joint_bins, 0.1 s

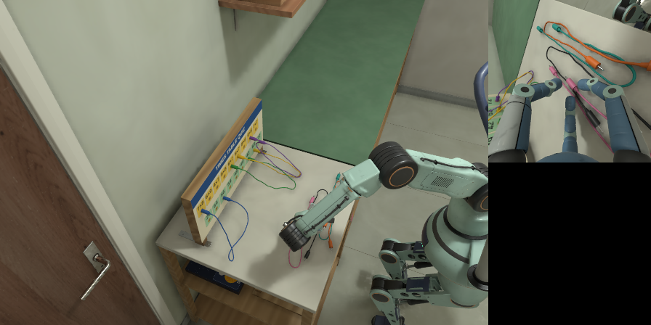R joints -39 47 78 -42 87 -31, 436 187 48, 0 -77 -64, 0 64 -77, 28, tips 0 -22 146, 18 13 147, -19 13 147. Torso joints 193. Base. Camera 259 963 1198, 33 -59 -73, -90 -43 -6

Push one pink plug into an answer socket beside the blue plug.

128 128 128 128 128 128 50 128 128 128 128 128 128 128 128 128 128 128 128 128
